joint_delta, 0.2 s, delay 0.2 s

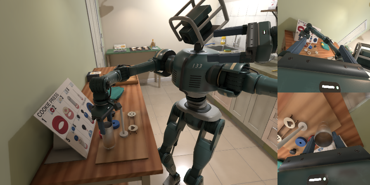R joints 87 12 -73 57 -102 101 -77, 586 -84 142, 0 1 -100, 86 50 1, 55. L joints 96 84 -50 109 -25 61 -8, 359 241 501, 32 -94 -12, -84 -34 42, 110. Torso joints 429. Base. Camera 817 449 582, -56 -70 -44, -76 65 -5

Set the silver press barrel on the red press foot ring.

R530613490613552526264490 L500500500500500500500500 B500500500
